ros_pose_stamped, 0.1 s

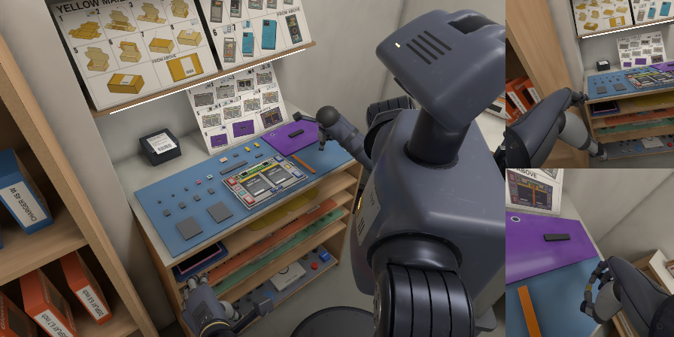R 217 -557 49, -1 0 -100, -11 -99 0, 7, tips 18 31 107, 18 61 108, 7 45 63, -10 42 56, -22 42 51. L 391 145 145, -4 -56 -83, -84 46 -27, 96, tips 15 12 123, 21 -106 124, 4 -106 125, -13 -107 122, -28 -104 102. Camera 219 468 817, 20 -73 -66, -97 -23 -4
right_pose: {position: {x: 0.2170, y: -0.5565, z: 0.0490}, orientation: {x: 0.998, y: -0.057, z: -0.004, w: 0.001}}
right_gripper: {position: 0.0072}
right_thumb: {thumb_x: 0.0180, thumb_y: 0.0310, thumb_z: 0.1066}
right_index: {index_x: 0.0182, index_y: 0.0615, index_z: 0.1084}
right_middle: {middle_x: 0.0066, middle_y: 0.0450, middle_z: 0.0630}
right_ring: {ring_x: -0.0100, ring_y: 0.0420, ring_z: 0.0562}
right_little: {little_x: -0.0217, little_y: 0.0420, little_z: 0.0505}
left_pose: {position: {x: 0.3911, y: 0.1449, z: 0.1448}, orientation: {x: 0.455, y: -0.841, z: 0.247, w: 0.155}}
left_gripper: {position: 0.0960}
left_thumb: {thumb_x: 0.0150, thumb_y: 0.0120, thumb_z: 0.1231}
left_index: {index_x: 0.0211, index_y: -0.1057, index_z: 0.1242}
left_middle: {middle_x: 0.0040, middle_y: -0.1062, middle_z: 0.1253}
left_ring: {ring_x: -0.0126, ring_y: -0.1069, ring_z: 0.1215}
left_little: {little_x: -0.0282, little_y: -0.1044, little_z: 0.1022}

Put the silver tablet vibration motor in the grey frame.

right_pose: {position: {x: 0.2503, y: -0.5268, z: 0.0500}, orientation: {x: 0.997, y: 0.078, z: 0.001, w: 0.001}}
right_gripper: {position: 0.0000}
right_thumb: {thumb_x: 0.0185, thumb_y: 0.0364, thumb_z: 0.1042}
right_index: {index_x: 0.0190, index_y: 0.0553, index_z: 0.1058}
right_middle: {middle_x: 0.0066, middle_y: 0.0448, middle_z: 0.0629}
right_ring: {ring_x: -0.0105, ring_y: 0.0415, ring_z: 0.0569}
right_little: {little_x: -0.0212, little_y: 0.0416, little_z: 0.0512}
left_pose: {position: {x: 0.3913, y: 0.1445, z: 0.1447}, orientation: {x: 0.456, y: -0.841, z: 0.247, w: 0.155}}
